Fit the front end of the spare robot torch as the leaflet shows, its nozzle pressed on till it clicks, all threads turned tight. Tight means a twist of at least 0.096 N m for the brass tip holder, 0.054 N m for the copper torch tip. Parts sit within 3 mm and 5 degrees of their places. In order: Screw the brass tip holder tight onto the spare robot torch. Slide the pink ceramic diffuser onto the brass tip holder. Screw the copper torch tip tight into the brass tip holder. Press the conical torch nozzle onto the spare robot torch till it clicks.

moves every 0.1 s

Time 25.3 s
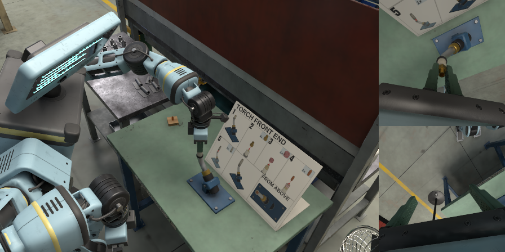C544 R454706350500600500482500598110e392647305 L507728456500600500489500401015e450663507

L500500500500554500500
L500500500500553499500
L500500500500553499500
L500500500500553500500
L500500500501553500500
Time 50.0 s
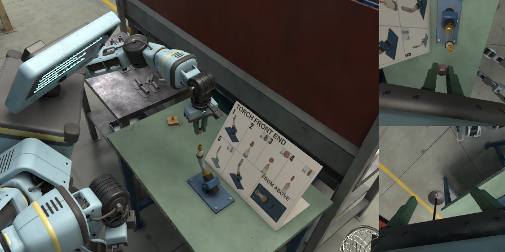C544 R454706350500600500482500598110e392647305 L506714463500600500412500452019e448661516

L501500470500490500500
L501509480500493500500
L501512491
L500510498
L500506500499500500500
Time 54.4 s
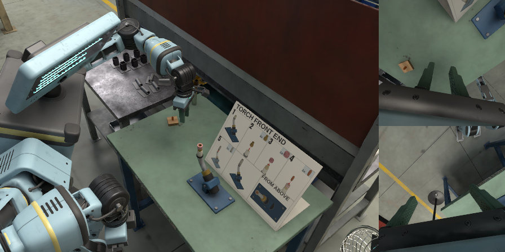C544 R454706350500600500482500598110e392647305 L491728498501600500465500406032e434662552

L484520544500479500500e476503531
L484520544500479500500
L484521544500479500500
L485523543500479501500
L486523542500479500500
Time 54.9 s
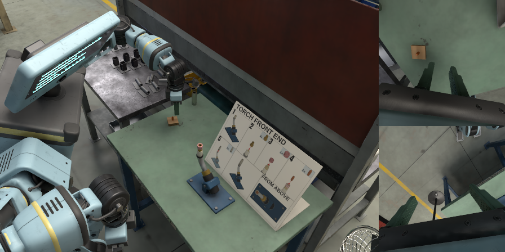C544 R454707350500600500482500598110e392647305 L482740522500600500506500400032e420666568

L486525540500478500500
L487525535500478500500
L490524527500481501500
L495523517500485500500e494507505
L497520509500490500500
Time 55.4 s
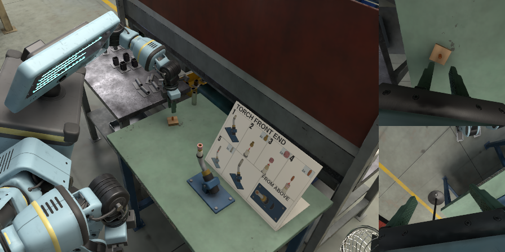C544 R454706350500600500482500598110e392647305 L475753541500600500543500410032e411673575

L499514503
L500509500
hold
hold
hold
hold
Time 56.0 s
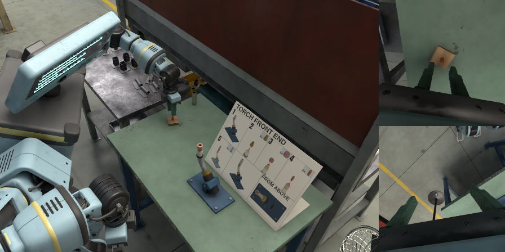C544 R454706350500600500482500598110e392647305 L474759542500600500549500413032e412674575

L501506500
L501512501
L501516501
L501516500
L500516500
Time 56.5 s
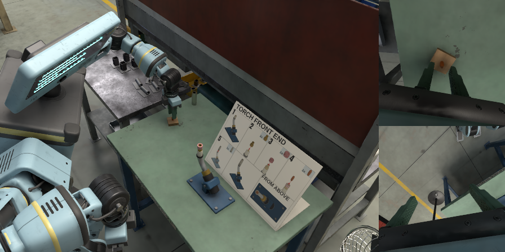C544 R454706350500600500482500598110e392647305 L475764542500600500548500412032e413677574

L500514500
L500510500
L500506500
hold
hold
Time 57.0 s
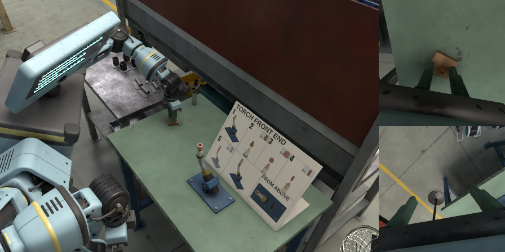C544 R454706350500600500482500598110e392647305 L475770542500600500548500413032e414679574

L500500500500500500468
hold
hold
hold
hold
hold
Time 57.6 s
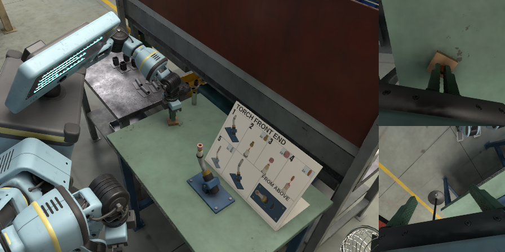C544 R454706350500600500482500598110e392647305 L475770542500600500548500413009e414679574

L500495500
L500489500
L500485500
L501481498500499500500e499489500
L504472488500496500500e504484496
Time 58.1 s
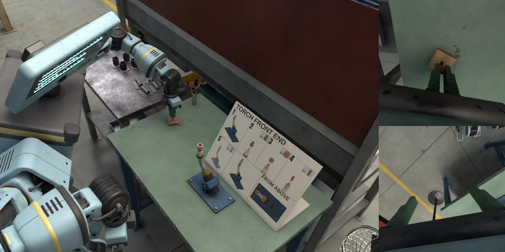C544 R454706350500600500482500598110e392647305 L475764542500600500549500413009e413676575

L508463476500491500500
L512462466500485501500
L514466461500481501500
L515469459500480500500
L515471458500480500500
